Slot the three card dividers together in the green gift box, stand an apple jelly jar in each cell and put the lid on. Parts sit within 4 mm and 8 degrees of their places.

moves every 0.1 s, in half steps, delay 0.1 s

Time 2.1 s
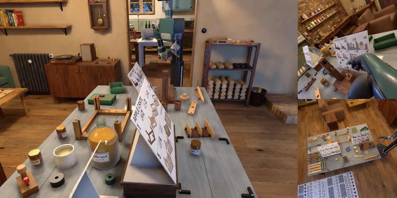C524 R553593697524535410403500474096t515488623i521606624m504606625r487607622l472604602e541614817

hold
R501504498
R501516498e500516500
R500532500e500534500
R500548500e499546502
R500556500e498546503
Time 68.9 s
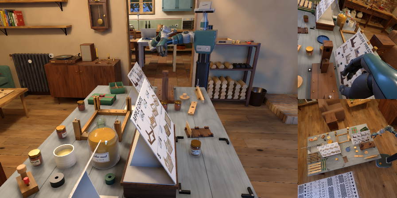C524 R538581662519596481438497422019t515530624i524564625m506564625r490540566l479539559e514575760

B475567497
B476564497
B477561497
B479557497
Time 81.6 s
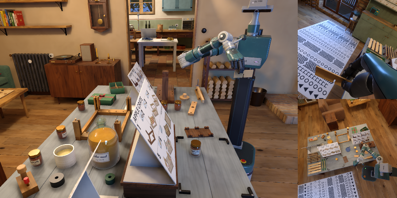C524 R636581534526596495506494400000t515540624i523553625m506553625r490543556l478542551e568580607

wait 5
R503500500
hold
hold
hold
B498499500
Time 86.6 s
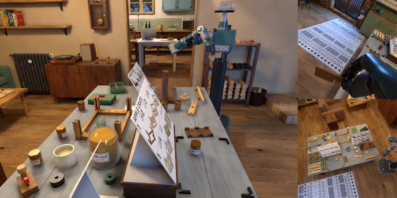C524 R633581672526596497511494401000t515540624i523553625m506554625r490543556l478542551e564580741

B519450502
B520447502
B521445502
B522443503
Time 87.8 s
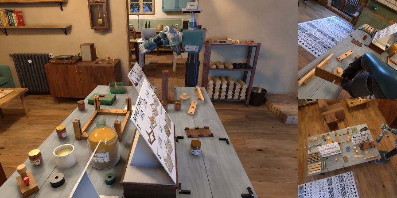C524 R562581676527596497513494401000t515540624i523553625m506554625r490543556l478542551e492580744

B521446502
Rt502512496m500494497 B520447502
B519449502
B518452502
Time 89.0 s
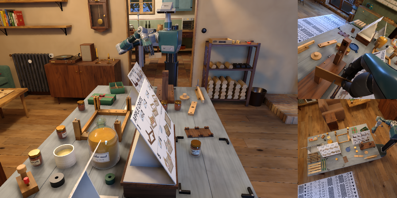C524 R507581679527596498515493401000t515540624i523553625m506553625r490543556l478542551e435580746

B505487501
B503492500
hold
hold
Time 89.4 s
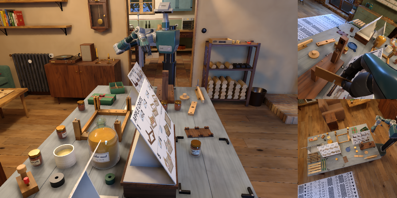C524 R502581679527596498515494401000t515540624i523553625m506553625r490543556l478542551e429580746

hold
hold
hold
hold
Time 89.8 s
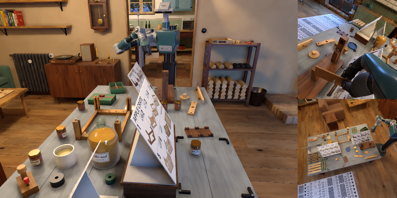C524 R502581679527596498515494401000t515540624i523553625m506553625r490543556l478542551e429580746

hold
hold
R489484502
R472472502
R443472504499500502500
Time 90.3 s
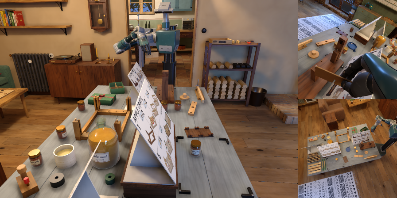C524 R500579679526596498515493401000t515540624i523553625m506553625r490543556l478542551e428580747

R420482505499500504500
R403490505499500504500
R396496504499500504500
R393498505498500506500
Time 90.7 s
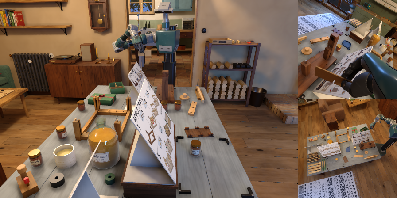C524 R483576680525597497515493401000t515540624i523553625m506553625r490543556l478542551e424577757

R392498506498500506500
R392498506498500506500
R393500505498500506500
R393500505
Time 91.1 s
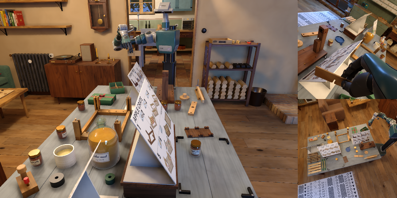C524 R460576680521598496516493402000t515540624i523553625m506553625r490543556l478542551e422575770

R393500505501500506500
R392498506500500507500
R395500506
R397508507498500506500
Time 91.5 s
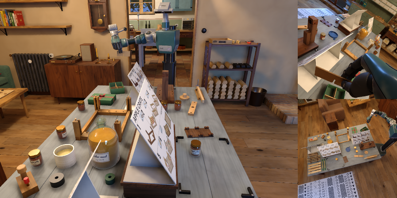C524 R438576681518598496516493402000t515540624i523553625m506553625r490543556l478542551e421574775

R402522506498500506500
R428554505
R462584502500500503500
R489604502
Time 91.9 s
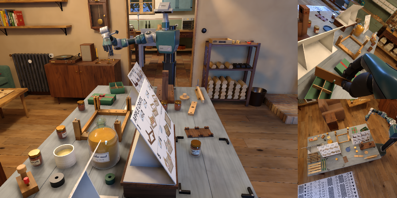C524 R420584681516599495517492402000t515540624i523553625m506553625r490543556l478542551e421574778

R499608502e507520535
R503610502
R503610502
R504610501t503512495i499493497
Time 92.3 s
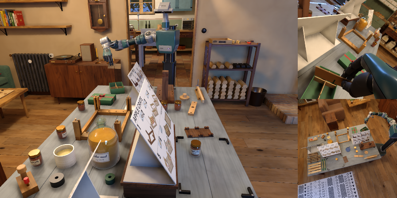C524 R419606681516599495517493402000t515540624i523553625m506553625r490543556l478542551e422578784

R503608500
R503598502
R503584502
R503562502
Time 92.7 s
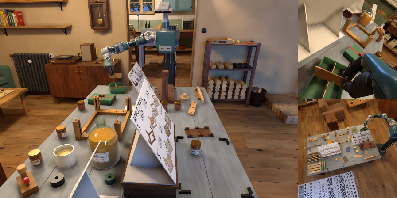C524 R419627681516599495517492402000t516539624i524552625m506553625r490543556l478542551e424585786

R503544500
R502522501
hold
hold
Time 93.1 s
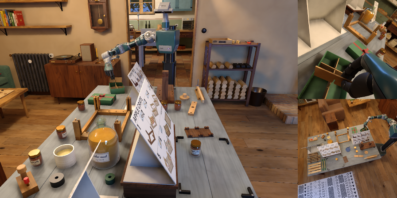C524 R419635681516599495516492402000t516539624i524552625m506553625r490543556l478542551e426588786

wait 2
R504498501500498500500
R503500502499494502500
R503502502496488502500
R502504504
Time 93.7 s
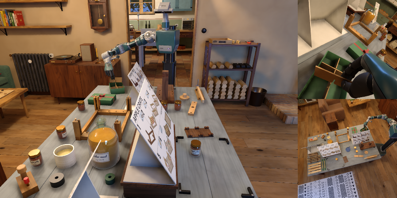C524 R419635681515599495519492402000t516539624i524552625m506553625r490543556l478542551e426588786

R502506501
R502508501
R504510501
R503508502
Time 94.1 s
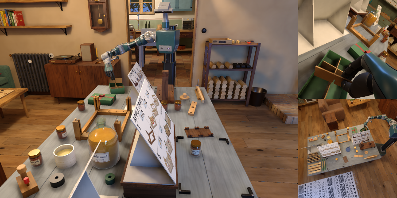C524 R419637682515599494522491403000t516539624i524552625m506553625r490543556l478542551e426589786

R502508501
R502506501
R504508501
R506506502
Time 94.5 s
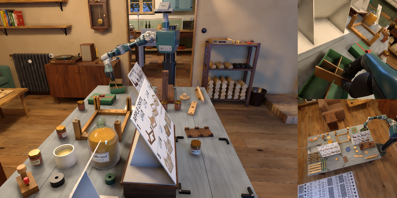C524 R419639682515599494522491403000t516539624i524552625m506553625r490543556l478542551e426590786

R508504503
R506504502
R502506501501500498500
R498510499502500494500
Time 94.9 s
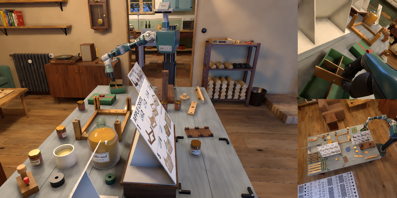C524 R419641682515599494522491403000t516539624i524552625m506553625r490543556l478542551e427591786

R498510499503500490500
R498510499503500490500
R497510500501500491500
R497510500502500494500
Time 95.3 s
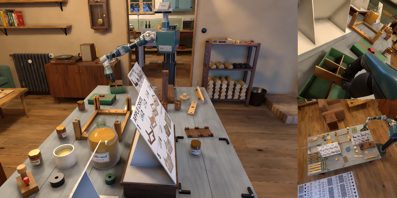C524 R419643682522597496522491403000t516539624i524552625m506553625r490543556l478542551e427593784

R500510500502500494500
R500510500501500496500
R500510500501500496500
R502512501
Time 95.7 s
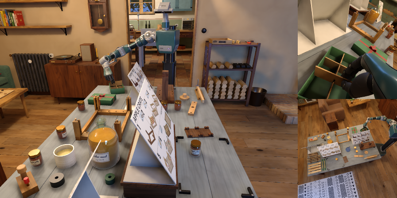C524 R418645681526597497521491403000t516539624i524552625m506553625r490543556l478542551e428594782

R502510501e499500494
R502512501
R502508501
R504512501
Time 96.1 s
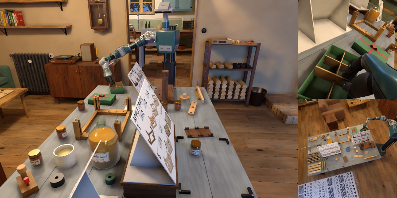C524 R418648681527596497521491403000t516539624i524552625m506553625r490543556l478542551e428595781

R503510502
R502512501
R502510501
R502510501
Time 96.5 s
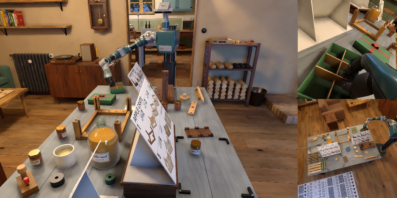C524 R418650681527596497521491403000t516539624i524552625m506553625r490543556l478542551e429596781

R503510502
R503510502
R503510500
R503506500
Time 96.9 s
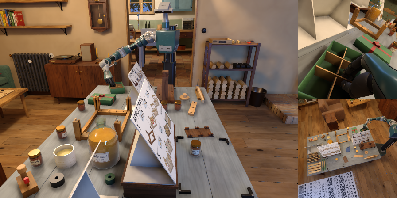C524 R418653682527596497521491403000t516540623i524552625m506553625r490543556l478542551e429597781

hold
hold
hold
Rt502509497i499495498m499496498
Rt500502499i500499499m500499499
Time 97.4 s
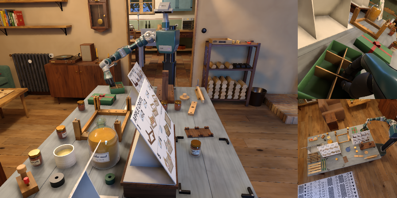C524 R418653681527596497521491403000t516540623i524552625m506553625r490543556l478542551e429597780

Rt500499500i500501500m500501500
Rt500499500i500501500m500501500
Rt500498500i500502500m500502500
Rt500498500i500503500m500503500
Rt500493500i500508500m500507500r500499502l500499501
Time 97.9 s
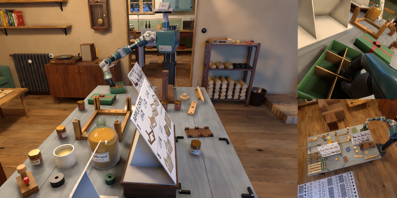C524 R418654681527596497521491403003t516537624i525555625m506555625r490543556l478542551e429597780

Rt500488500i500513500m500512500r500498504l500499504
Rt500484500i499517500m500516500r500499503l500499503
Rt500487500i499513500m500513500r500499506l501499505
hold
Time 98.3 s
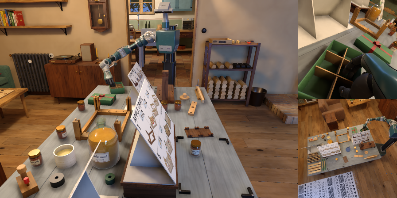C524 R418654681527596497521491403032t515523624i524570625m506570625r490541559l478540554e429597780

Ri500503500r500500504l500500503
Rr500500502l500500502
Rr500500502
R502494501
R502474501r500499501l501500501
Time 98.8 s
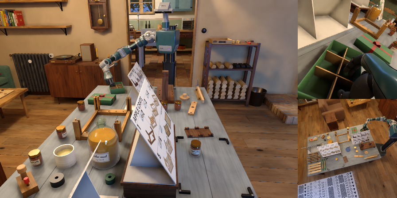C524 R418653681527596497521491403042t515518624i524575625m506575625r490541565l478540558e429597780

R503452500r500499501
R503428500
R506414499
R511404491501506498500
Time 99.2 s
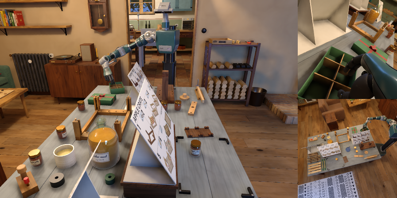C524 R418643681527596497521491403042t515518624i524575625m506575625r490540566l479540559e428594782

R521402481501516498500
R528408471500526497500
R536414464501532496500
R540416457501536496500
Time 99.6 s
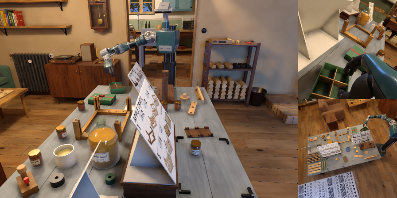C524 R422624677527596494508492401042t515518624i524575625m506575625r490540566l479540559e425588783

R543414454502536497500e490478476
R545414454501534496500e492480467
R544416455501534496500
R542424459501534496500
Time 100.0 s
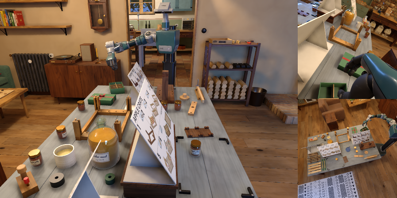C524 R430607668528595489484493402042t515518624i524575625m506575625r490540566l479540559e423583778

R537430462501536496500
R537430462500536497500
R538430464500536497500
R536436467500532497500
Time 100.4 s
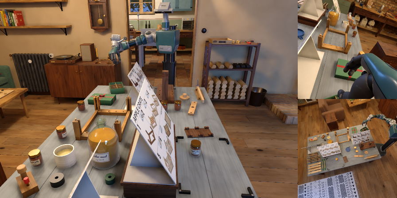C524 R438592659526595482459494409042t515518624i524575625m506575625r490540566l479540559e423582768

R531444470501528496500
R523456477500522497500
R517468483500514497500
R510484493500506500500
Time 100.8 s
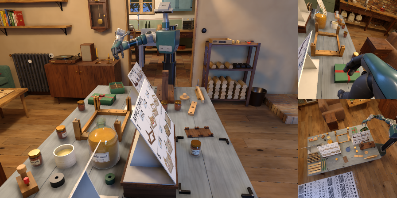C524 R443582653525594478443495418042t515518624i524575625m506575625r490540566l479540559e425579756

hold
hold
hold
B499502500
B498507500
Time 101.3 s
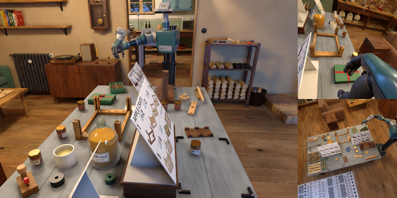C524 R444581653525594477442496419042t515518624i524575625m506575625r490540566l479540559e426578753

B495513500
B493521500
B490528499
B488534499
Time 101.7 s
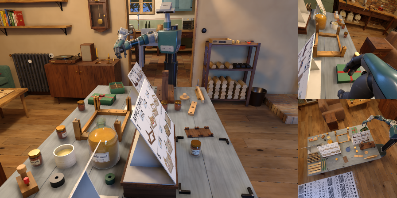C524 R450581652525594477442496419042t515518624i524575625m506575625r490540566l479540559e430578753

B485540499
B483545499
B482551499
B480555499
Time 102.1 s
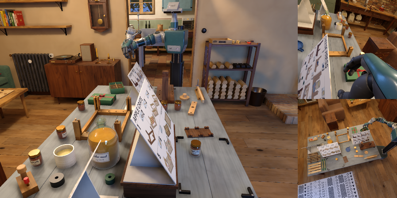C524 R467581652524594477442496419042t515518624i524575625m506575625r490540566l479540559e447578752

B479560499
B477564498
B476567498
B475569498
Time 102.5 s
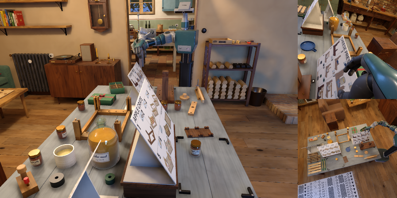C524 R493581650524594477441496419042t515518624i524575625m506575625r490540566l479540559e472578751

B475571499
B474572499
B474573498
B474573498
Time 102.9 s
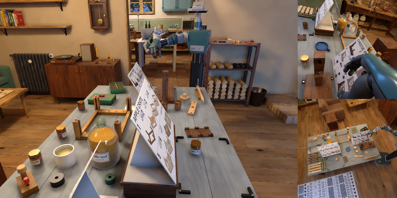C524 R524581648524594477441496419042t515518624i524575625m506575625r490540566l479540559e503578749

B474572498
B474570499
B475568499
B477565498
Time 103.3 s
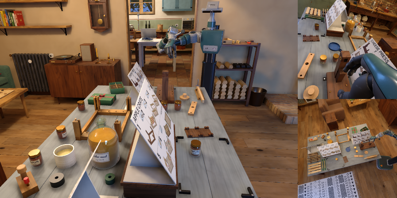C524 R554581646524594477441496420042t515518624i524575625m506575625r490540566l479540559e534578747

B478562498
B479558498
B481553499
B483548499
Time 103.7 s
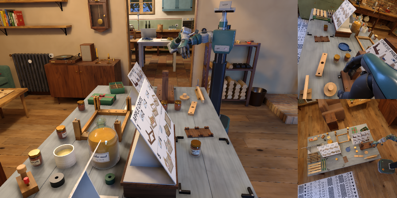C524 R580581644524594477440496420042t515518624i524575625m506575625r490540566l479540559e561579746

B485543499
B487537499
B489530500
B491524500
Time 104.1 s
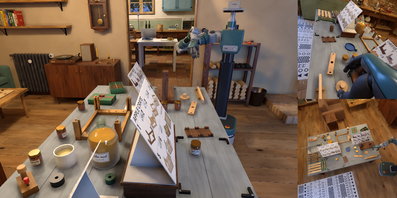C524 R598581643524594477440496420042t515518624i524575625m506575625r490540566l479540559e580579744

B493517500
B496510499
B499504500
B503502500
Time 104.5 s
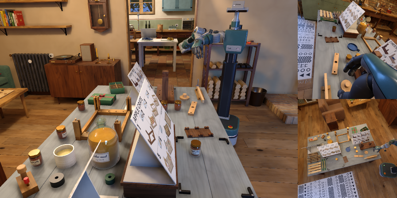C524 R604581643524594477440496420042t515518624i524575625m506575625r490540566l479540559e588579744

B508502500
R506498499 B513504499
B517506499
B521508500
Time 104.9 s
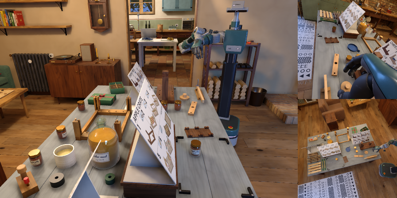C524 R603581639524594477440496420042t515518624i524575625m506575625r490540566l479540559e588579741

B526510500
B530511499
B534512499
B538513499
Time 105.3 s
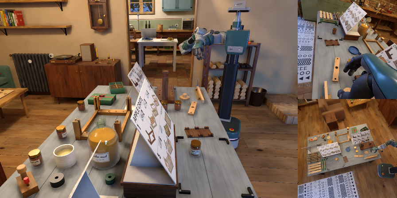C524 R602581628524594477440496420042t515518624i524575625m506575625r490540566l479540559e587578730

B542515499
B545516498
B547517499
B550518499
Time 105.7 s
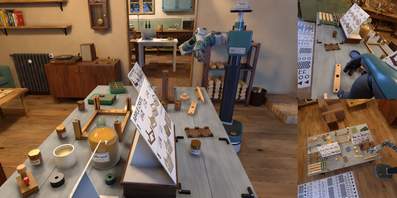C524 R600581610524594477439496421042t515518624i524575625m506575625r490540566l479540559e585578713

B553519499
B555519498
B556520498
B558520498
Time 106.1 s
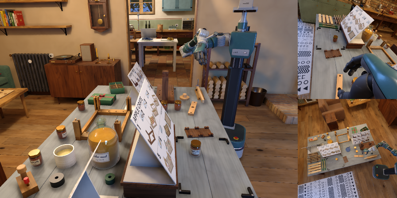C524 R597581587524594477439496421042t515518624i524575625m506575625r490540566l479540559e583578691

B559521498
B560521499
B559521499
B559521499
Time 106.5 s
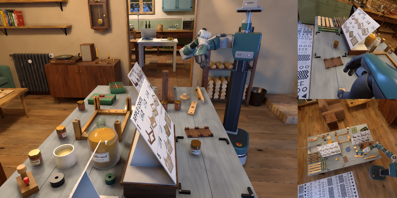C524 R594581562524594476439496421042t515518624i524575625m506575625r490540566l479540559e580578667

B558521498
B558521498
B556520498
B555519498
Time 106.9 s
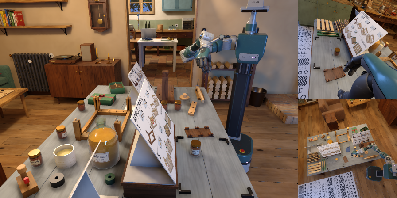C524 R590581538523594476438496421042t515518624i524575625m506575625r490540566l479540559e577578642

B552518499
B550518499
B547517499
B545516498
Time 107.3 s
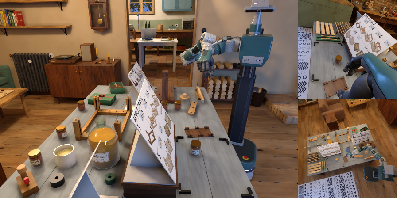C524 R587581516523594476438496422042t515518624i524575625m506575625r490540566l479540559e574578620

B541514499
B537513499
B533512499
B529511499
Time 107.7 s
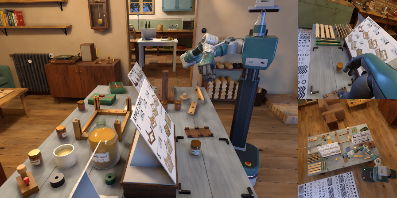C524 R585581499523594476438496422042t515518624i524575625m506575625r490540566l479540559e572578602

B525509499
B521507500
B516505500
B511504500
